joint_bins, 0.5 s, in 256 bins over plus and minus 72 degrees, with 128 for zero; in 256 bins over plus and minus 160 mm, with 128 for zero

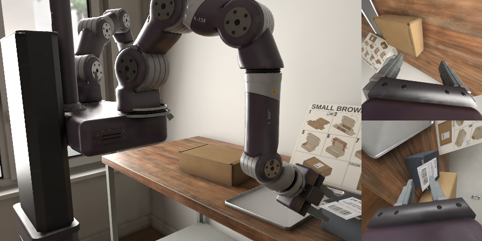R joints 70 40 54 86 -54 -55 89, 334 -514 93, 79 -23 -57, 55 -16 82, 40. L joints 32 31 26 105 -106 -41 76, 443 261 189, 38 -51 -77, 18 86 -48, 94. Torso joints 855. Base. Camera -330 -828 411, 61 78 -16, 78 -62 -3

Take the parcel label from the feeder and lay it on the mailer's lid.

123 131 126 124 131 130 131 109 128 128 128 128 128 128 128 254 128 128 128 128
